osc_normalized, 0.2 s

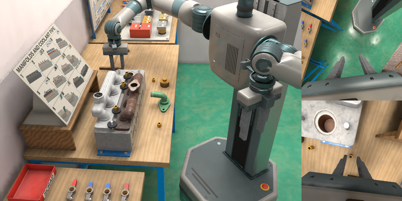R 431 -504 59, 0 0 -100, 85 -53 0, 40. L 354 402 289, 0 0 -100, -100 2 0, 58. Base. Camera 955 901 970, -36 -71 -60, -88 48 -4

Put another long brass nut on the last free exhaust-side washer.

[-0.029, 0.004, -0.168, 0.000, 0.002, 0.169, 0.38, 0.000, 0.000, 0.000, 0.000, 0.000, 0.000, 0.10, 0.000, 0.000, 0.000]
